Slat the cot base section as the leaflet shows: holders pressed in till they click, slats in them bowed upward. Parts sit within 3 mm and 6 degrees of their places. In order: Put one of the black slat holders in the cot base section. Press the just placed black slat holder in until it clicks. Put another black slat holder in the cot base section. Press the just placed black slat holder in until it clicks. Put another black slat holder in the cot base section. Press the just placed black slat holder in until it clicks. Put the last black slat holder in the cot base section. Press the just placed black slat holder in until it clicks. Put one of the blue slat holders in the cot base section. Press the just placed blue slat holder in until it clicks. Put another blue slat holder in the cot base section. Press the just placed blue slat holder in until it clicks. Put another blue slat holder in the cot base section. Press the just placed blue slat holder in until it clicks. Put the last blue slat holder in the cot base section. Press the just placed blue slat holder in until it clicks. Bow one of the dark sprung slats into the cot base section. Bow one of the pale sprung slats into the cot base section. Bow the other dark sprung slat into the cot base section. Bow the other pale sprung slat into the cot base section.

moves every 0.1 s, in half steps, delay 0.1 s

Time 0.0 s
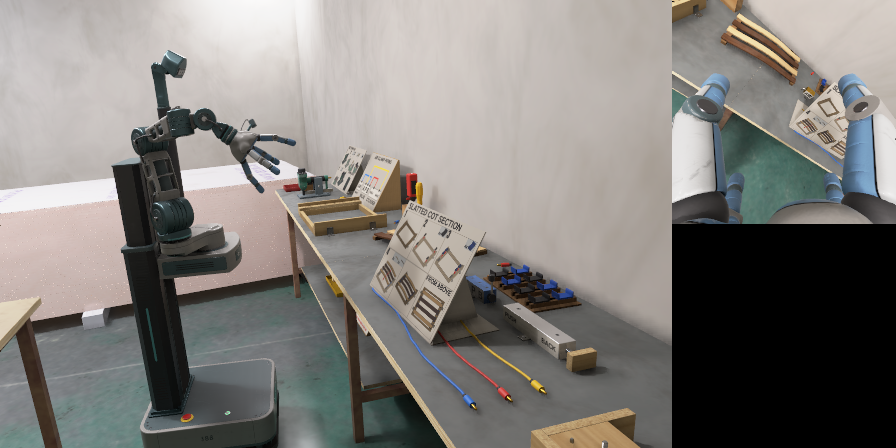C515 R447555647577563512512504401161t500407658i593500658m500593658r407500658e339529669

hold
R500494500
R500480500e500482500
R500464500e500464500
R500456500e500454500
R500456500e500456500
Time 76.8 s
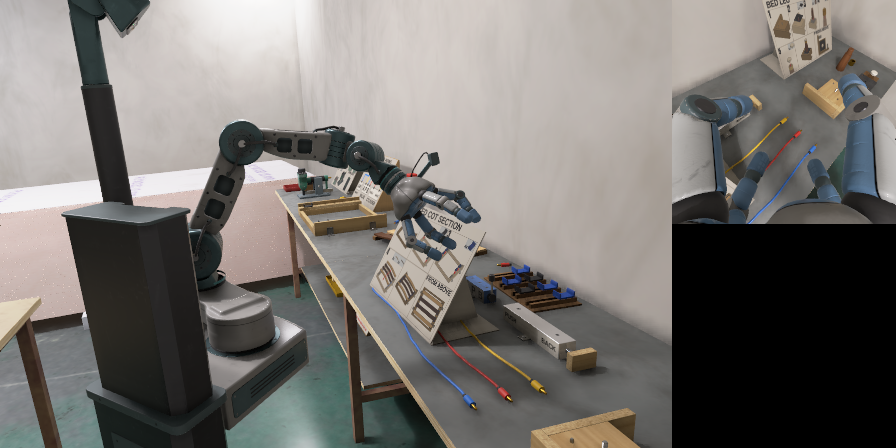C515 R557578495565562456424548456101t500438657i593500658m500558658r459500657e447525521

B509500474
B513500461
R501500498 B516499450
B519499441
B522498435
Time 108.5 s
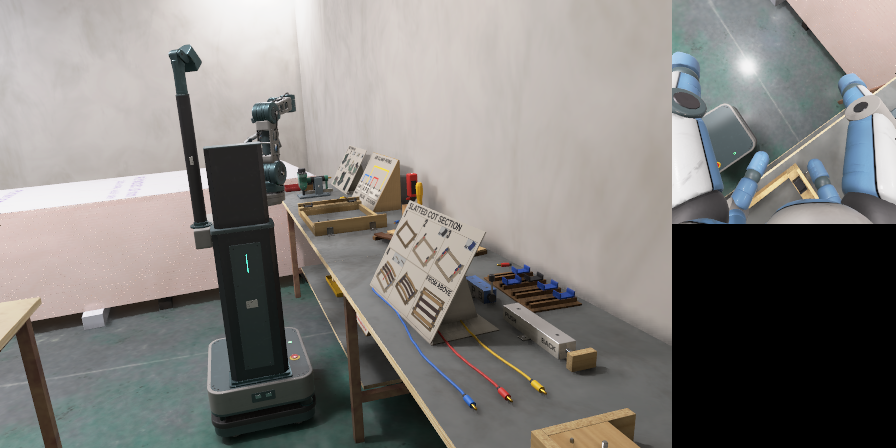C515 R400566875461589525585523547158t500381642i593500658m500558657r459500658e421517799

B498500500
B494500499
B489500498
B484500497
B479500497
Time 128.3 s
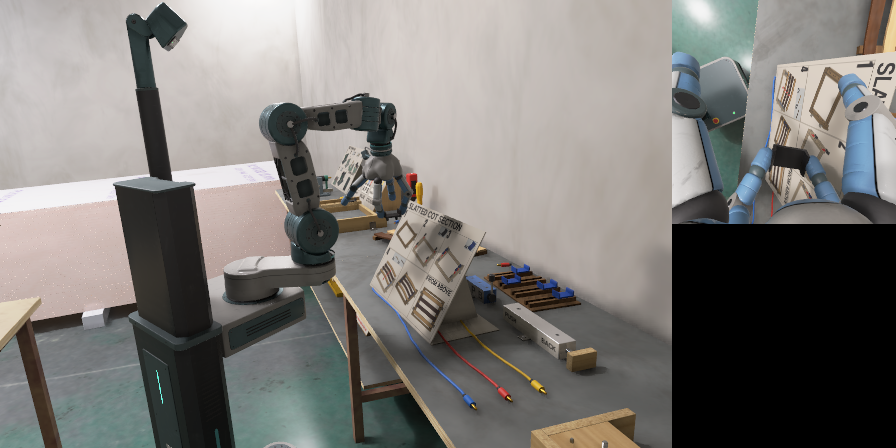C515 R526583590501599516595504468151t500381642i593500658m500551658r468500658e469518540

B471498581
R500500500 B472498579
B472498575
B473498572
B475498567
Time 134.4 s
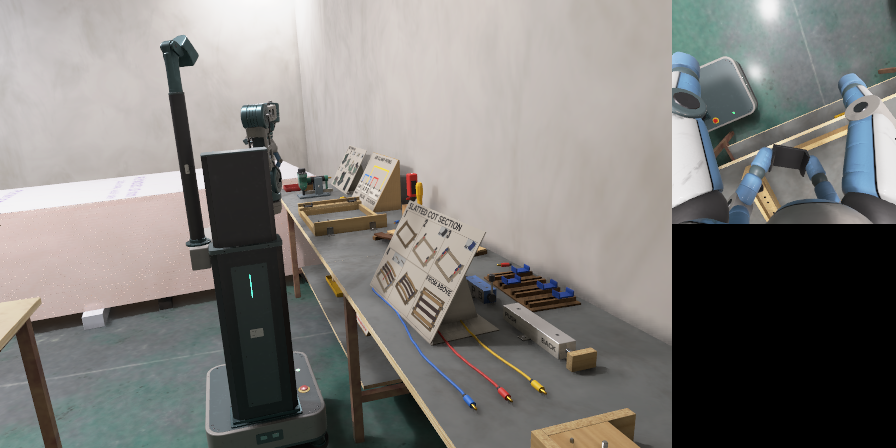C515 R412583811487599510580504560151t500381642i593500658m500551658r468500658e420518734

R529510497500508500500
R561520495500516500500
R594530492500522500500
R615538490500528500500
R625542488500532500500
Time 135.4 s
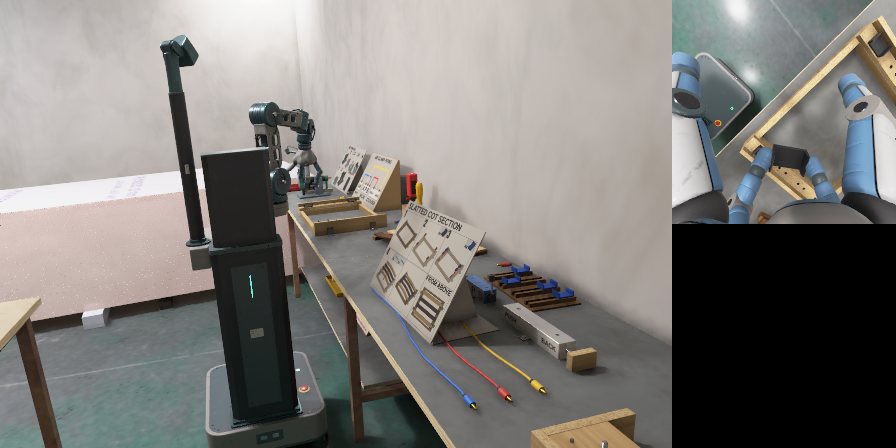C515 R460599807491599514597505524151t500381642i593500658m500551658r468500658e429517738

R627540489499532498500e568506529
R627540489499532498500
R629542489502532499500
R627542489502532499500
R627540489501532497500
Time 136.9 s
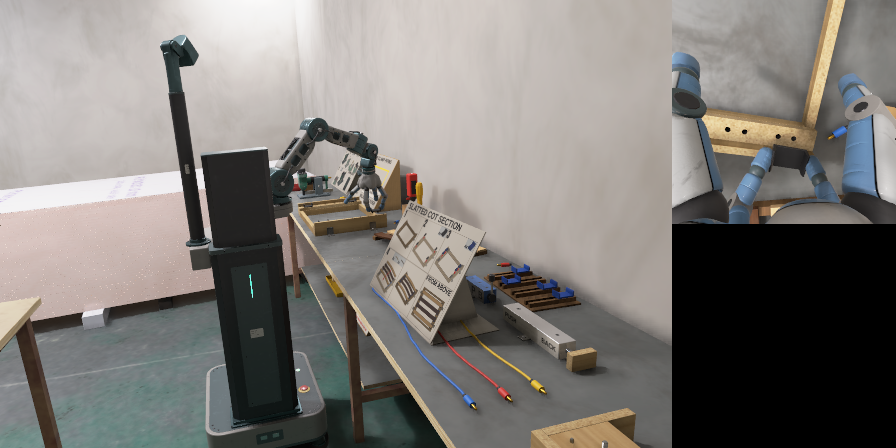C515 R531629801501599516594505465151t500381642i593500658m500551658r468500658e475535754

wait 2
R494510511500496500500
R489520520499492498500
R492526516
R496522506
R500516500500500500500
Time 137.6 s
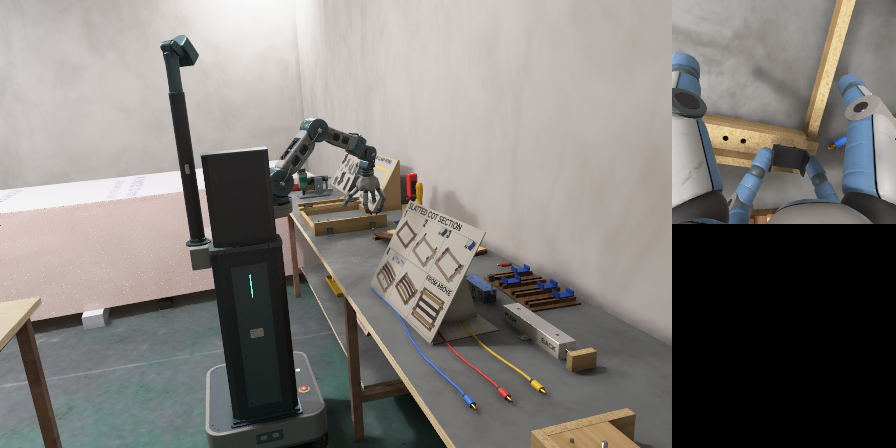C515 R529632803501599516595504469151t500381642i593500658m500551658r468500658e475536757

R500512500
R500512500
R500514500
hold
hold
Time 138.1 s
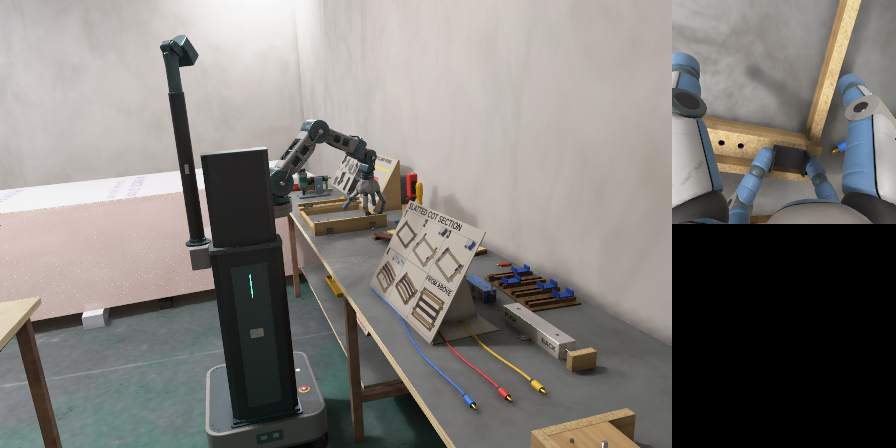C515 R529635803501599516595504469152t500381642i593500658m500552658r470500657e476537757

hold
R500502500
R500494500
R500490500
R500486500
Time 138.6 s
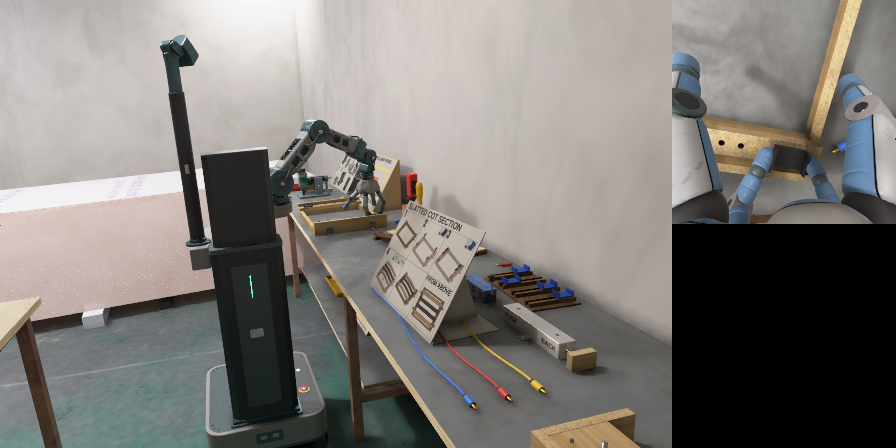C515 R529635803501599516595504469152t500381642i593500658m500552658r470500657e475537757

hold
hold
hold
R498502496501494497500
R496504495502490495500
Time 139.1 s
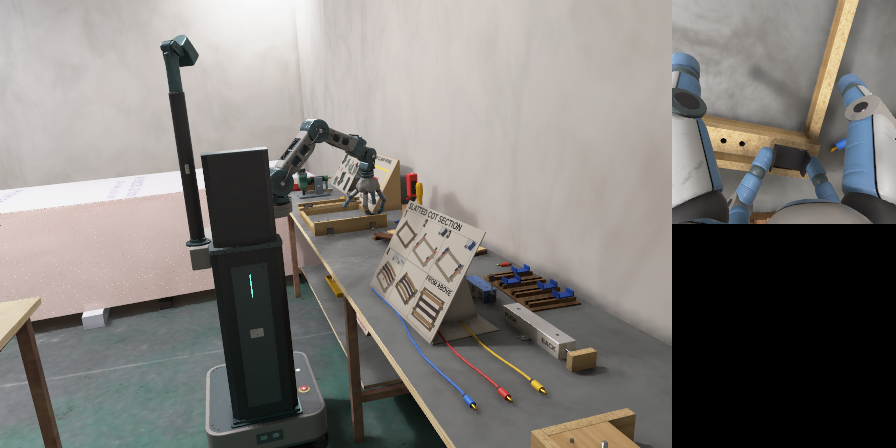C515 R529633803501599516595504469152t500381642i593500658m500552658r469500657e475537757

R496502495503492497500
hold
R500506500
R500512500
R500514500
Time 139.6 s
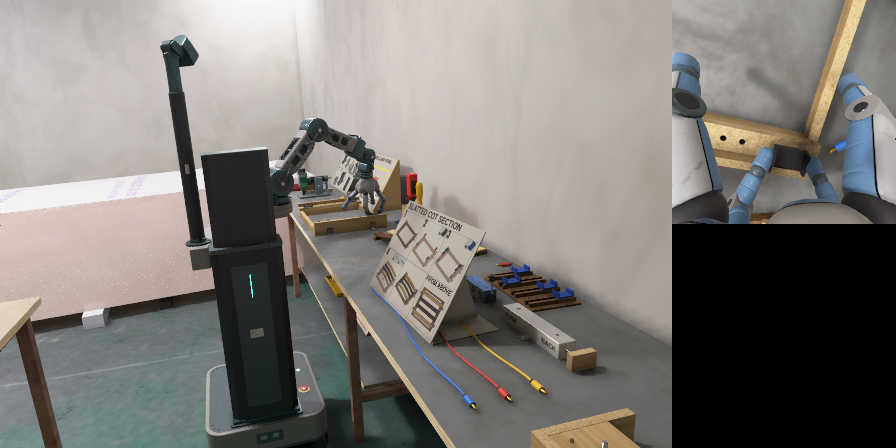C515 R528634803502598518596503474152t500381642i593500658m500552658r469500657e475536756

R500512500
R500508500
hold
hold
R498500501
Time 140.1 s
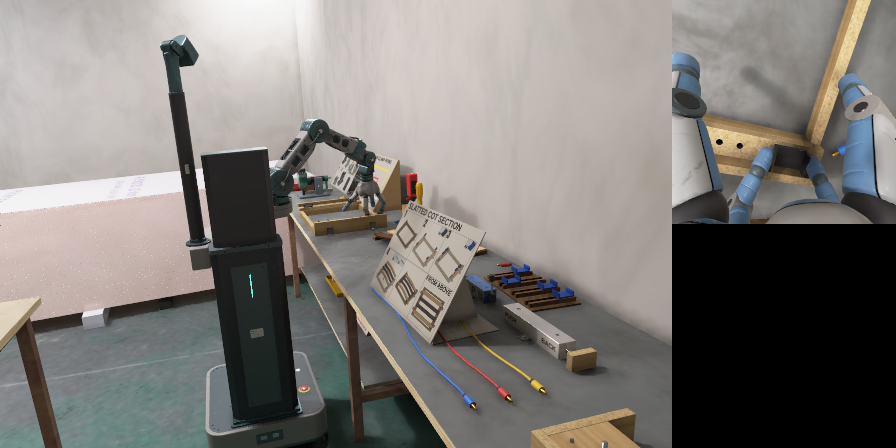C515 R529637803502598518596503474152t500381642i593500658m500552658r469500657e475537756

hold
Rm500508500r490500499
R500500500m500511500r492500498
Rm500514499r492500498
Rm500506500r490500499
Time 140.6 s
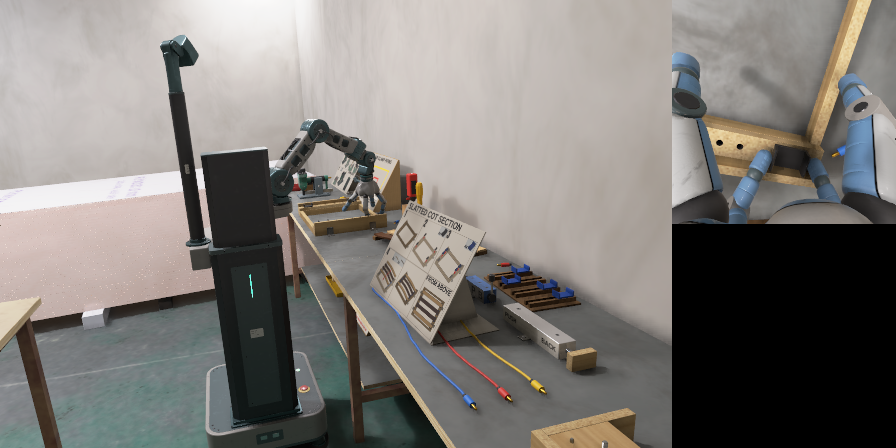C515 R528637803502598518596503474159t500381642i593500658m500559658r464500655e475537757

Rm500497500r486500501
Rm500493500r482500503
Rm500494500r486500503
Rr490500503
Rr494500503
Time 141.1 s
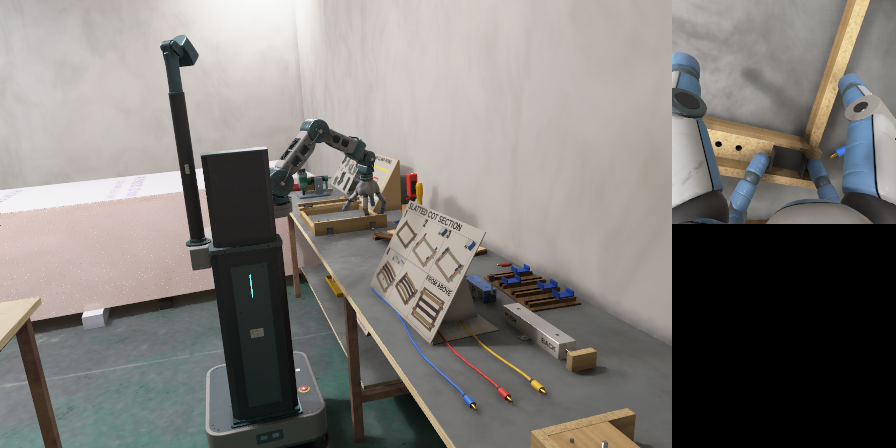C515 R529636804502598518597502474157t500381642i593500658m500558658r459500655e475537757

Rm500499500r497500503
R500504494r498500503
Rr497500503
Rr494500503
R501500497r490500502
R501480497r488500501
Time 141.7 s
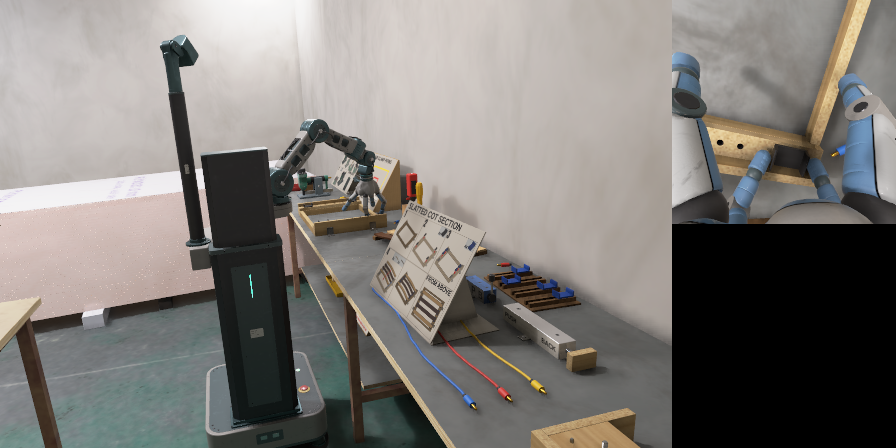C515 R528636803502598517596502474157t500381642i593500658m500557658r462500658e475537757

R498460496501500502500r488500499
R487458494503506512500r491500498
R474474495503510523500r499500498
R468484496503512529500r506500499
R466488496503512529500m500501500r507500500
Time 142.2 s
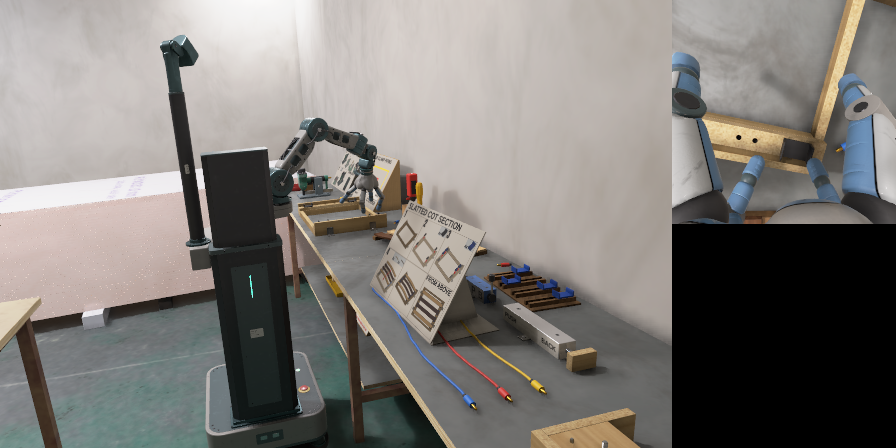C515 R525629802493598519594513469157t500381642i593500658m500557658r452500657e475535754

R477506496502508521500r506500501
R490524497
R497532499
R500528500
R500528500
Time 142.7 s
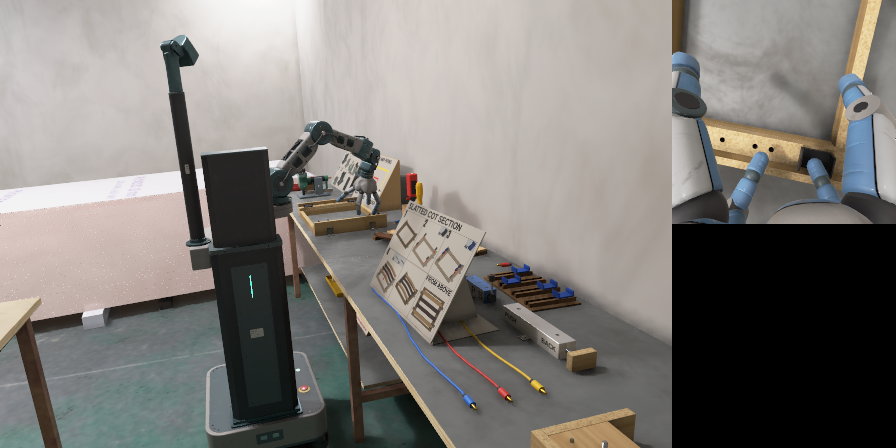C515 R521632802482596520591524465157t500381642i593500658m500557658r458500658e479539753

R500528500e510508498
R494526502m500505501
R494524502m500509502
Rm500510502
R493520503
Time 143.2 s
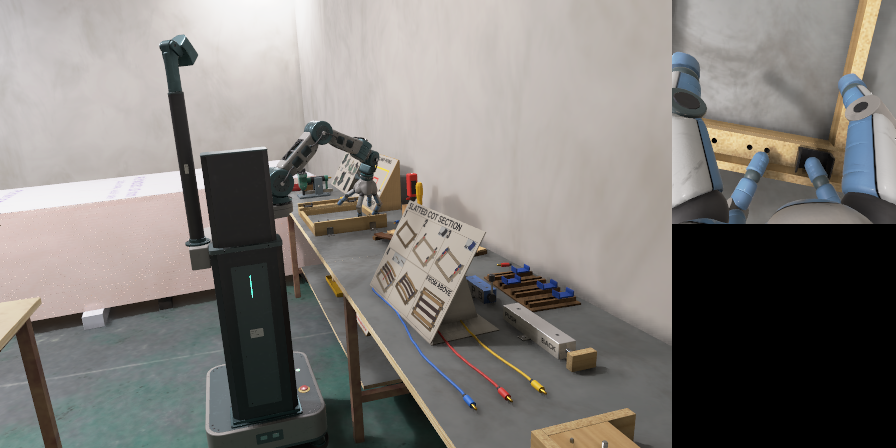C515 R522634801486597520591521464152t500381642i593500658m500553656r459500658e479539753

Rm500511502
R493510503m500512501
R494490502
R498470501m500511501
R499454498m500507502
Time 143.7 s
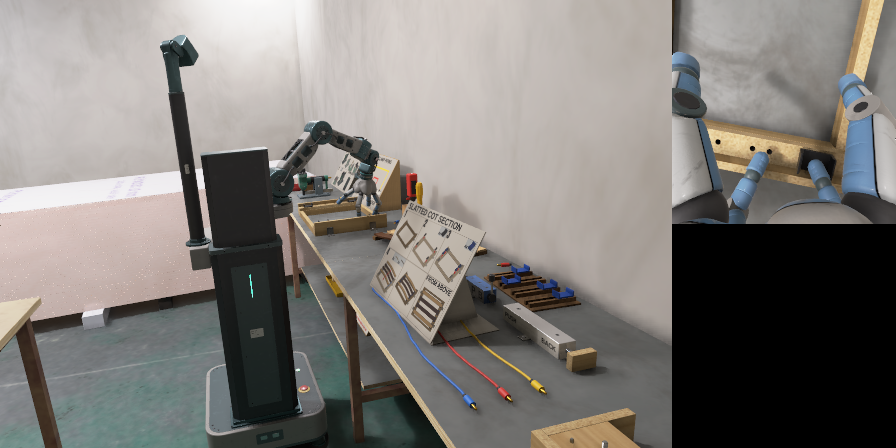C515 R521633802484597519591522465161t500381642i593500658m500561657r459500658e479538753

R479448506503496501500m500498501
R445446524502488499500m500494500
R410458539502478499500m500493500
R388476548501472497500
R377492552501470497500m500498500
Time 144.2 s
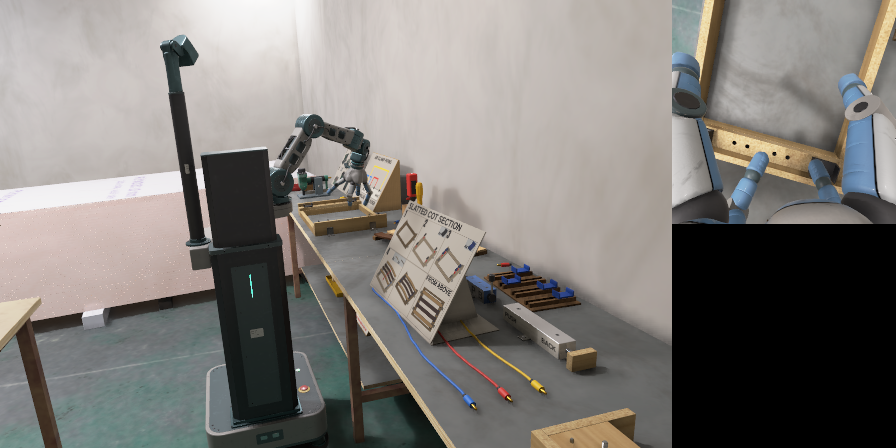C515 R507621807482596520594522475159t500381642i593500658m500559658r459500658e471531753

R375498553501470497500
R374498551501470497500e436478517
R374498551500470496500
R374498551500470496500
R374498551501470497500
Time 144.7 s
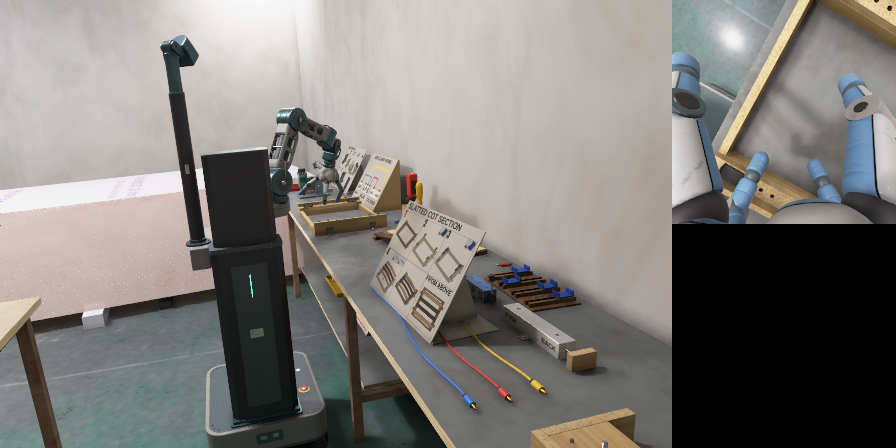C515 R474620820481597515598519502158t500381642i593500658m500558658r459500658e452524759

R374498551501470497500
R374498551503470497500
R375498553503470497500
R374496551503470497500
R374498551501470497500
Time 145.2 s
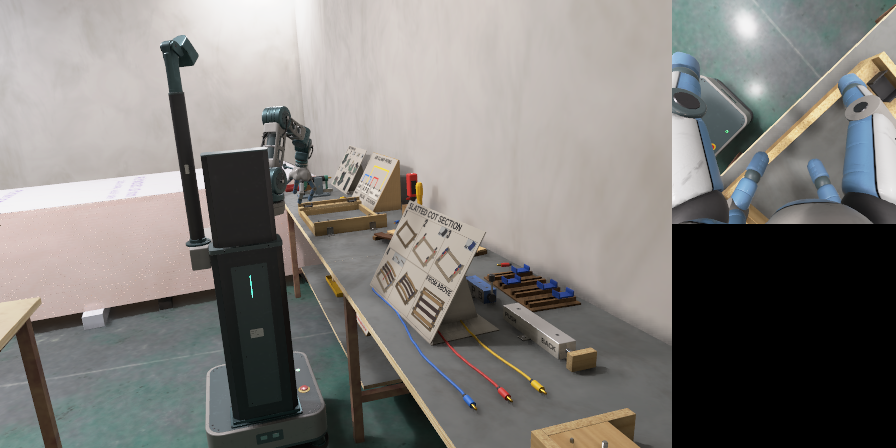C515 R441620834481597512595515529158t500381642i593500658m500558658r459500658e436522766

R374498551501470497500
R374498551503468497500e452510541
R374498551504468498500
R376498550504470498500
R375498553505470496500
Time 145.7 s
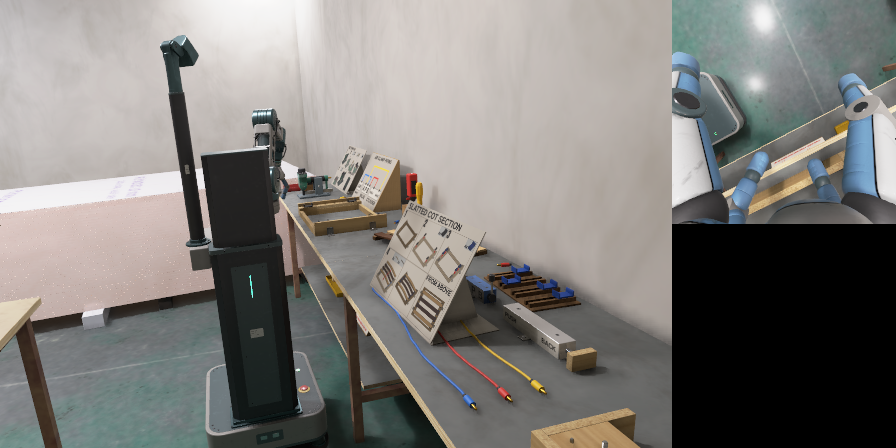C515 R408619847481598508583512554158t500381642i593500658m500558658r459500658e422524776

R374498551505468496500
R374498551504468498500
R375498553504468498500
R375498553505470496500
R375498553506470498500
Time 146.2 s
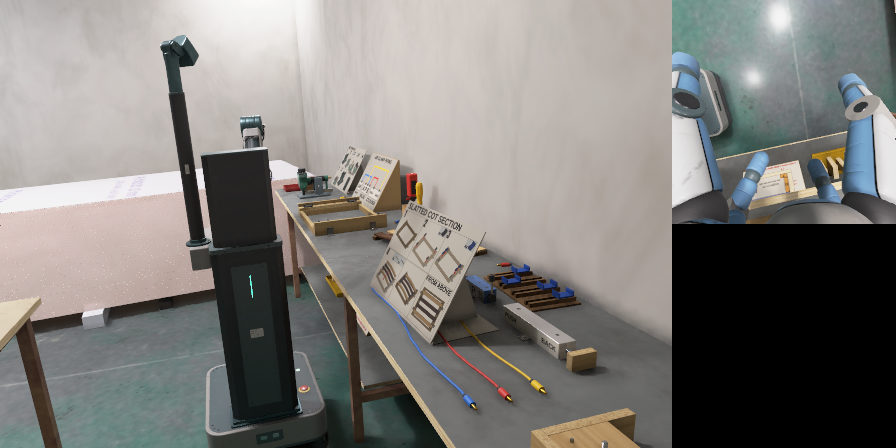C515 R375618861482598505564508576158t500381642i593500658m500558658r459500658e405530790

R375498553506468498500
R388500549506470498500
R406500540504476498500
R430498530504484498500
R453500521502488499500
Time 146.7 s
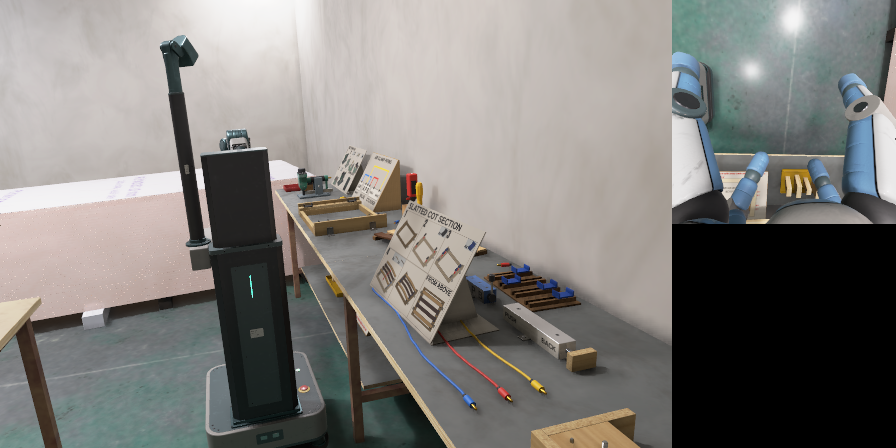C515 R346618872483599503543504590158t500381642i593500658m500558658r459500658e385544804

R473500513503492501500
R490500506
hold
hold
hold
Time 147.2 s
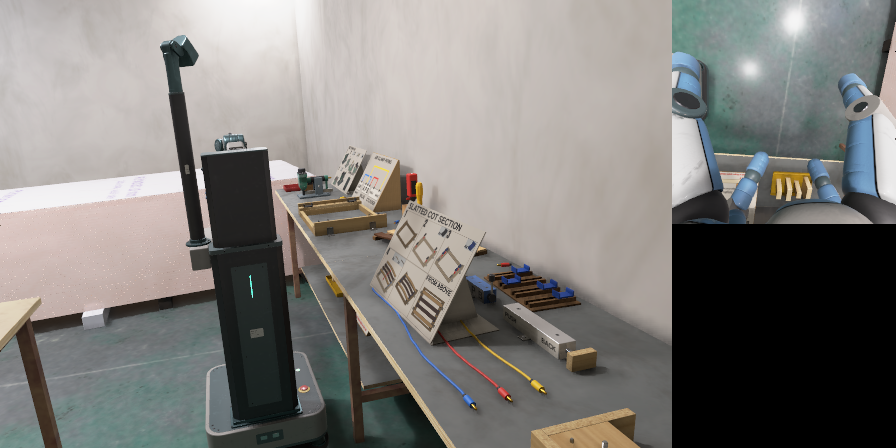C515 R341618875483598504539503592158t500381642i593500658m500558658r459500658e380549807

R498500501 B500500499
B497500498
B491500497
B485500495
R501496497 B478500493
B472500490
